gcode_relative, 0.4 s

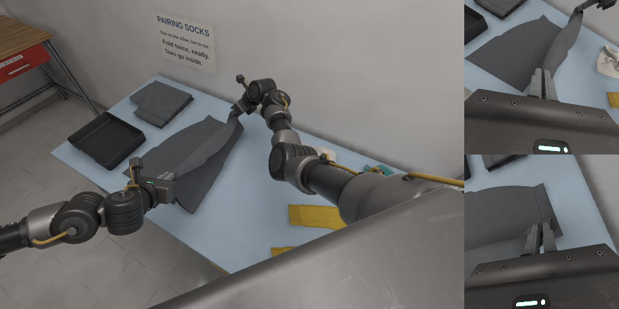R 757 -269 966, 51 29 -81, 50 -86 1, 8. L 494 44 1028, 67 -41 -62, -50 -86 3, 4. Base. Head -20 54. Camera 119 -25 1592, 55 -20 -81, -34 -94 0

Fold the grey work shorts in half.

T1 G91 G1 X-8.4 Y-19.1 Z0.2 A-0.4 B0.2 C-1.7 S5.0
T2 G91 G1 X-0.1 Y-12.8 Z-0.6 A-0.2 B0.1 C-1.2 S2.2
M100 (base) 1.8 0.0 2.1
